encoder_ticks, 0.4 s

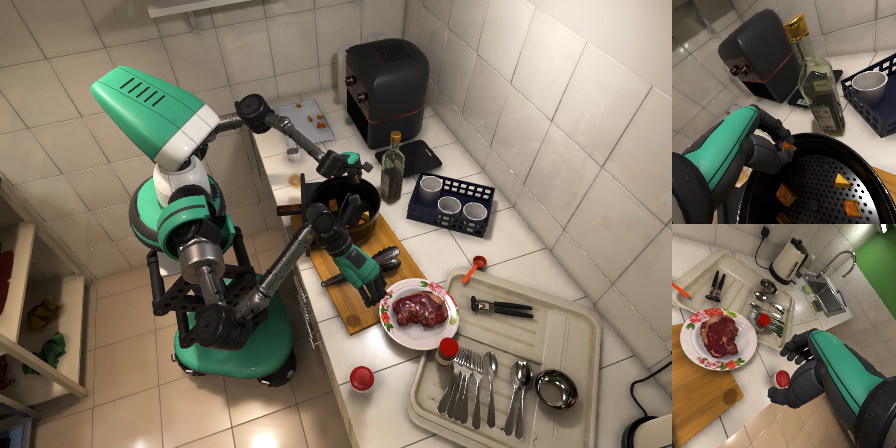R joints 123 93 -80 108 63 -109 58, 391 -532 262, -1 0 -100, 55 -84 0, 54, tips 15 12 124, 21 81 126, 4 81 126, -12 82 122, -27 84 109. L joints 115 -14 -99 59 68 -107 122, 554 -101 165, 21 4 -98, -58 -80 -16, 3, tips 14 -36 124, 24 -54 126, 6 -55 125, -10 -43 55, -22 -42 51. Torso joints 240. Base. Camera 171 -998 1123, 20 60 -77, 93 -36 -4
3443,3102,1142,3282,2770,804,2710,54,15,12,124,21,81,126,4,81,126,-12,82,122,-27,84,109,3360,1885,923,2723,2826,828,3434,3,14,-36,124,24,-54,126,6,-55,125,-10,-43,55,-22,-42,51,240,0,0,2048

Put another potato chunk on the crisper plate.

3441,3101,1143,3281,2770,805,2711,54,15,12,124,21,81,126,4,81,126,-12,82,122,-27,84,109,3223,1843,938,2684,2689,851,3455,0,15,-46,121,22,-48,123,6,-49,122,-10,-43,55,-21,-41,52,241,0,0,2048
